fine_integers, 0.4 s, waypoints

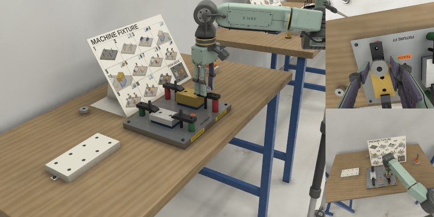R 432 507 104, 0 0 -100, 15 99 0, 42. Base. Camera -125 1436 581, 56 -69 -45, -80 -60 -6
43246,50671,10443,-2366,-31303,-24,4243,0,0,0

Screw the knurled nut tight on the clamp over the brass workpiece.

43252,50637,10456,-2366,-31303,-24,3145,-4,16,1
